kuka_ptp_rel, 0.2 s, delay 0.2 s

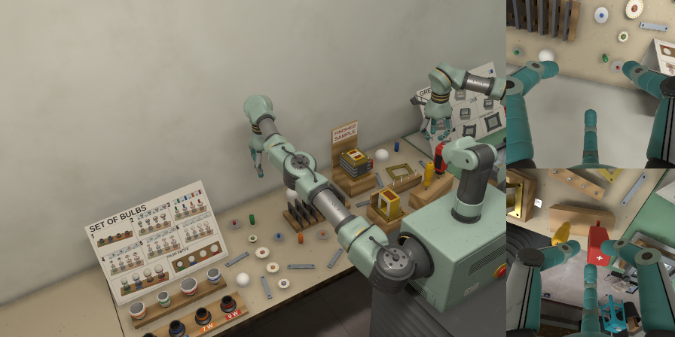R joints 118 60 -103 98 -118 123 -86, 467 -380 275, 0 0 -100, -16 -99 0, 30, tips 0 -23 147, 20 12 147, -19 11 147. L joints 104 9 -86 21 -140 133 94, 667 210 299, 0 0 -100, -65 76 0, 84, tips 0 50 147, 43 -25 146, -43 -25 146. Torso joints 348. Base. Camera -496 777 1344, 71 -32 -63, -49 -87 -12

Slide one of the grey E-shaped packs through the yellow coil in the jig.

R: PTP_REL {A1 -0.05, A2 -0.21, A3 0.02, A4 -0.08, A5 0.01, A6 0.01, A7 0.11}
R: GRIP(29.7)
L: PTP_REL {A1 -0.04, A2 -0.27, A3 -0.07, A4 -0.92, A5 0.03, A6 -0.11, A7 -0.57}
L: GRIP(84.8)
SET_base({forward -4.8, left -12.4, turn_left -0.84})
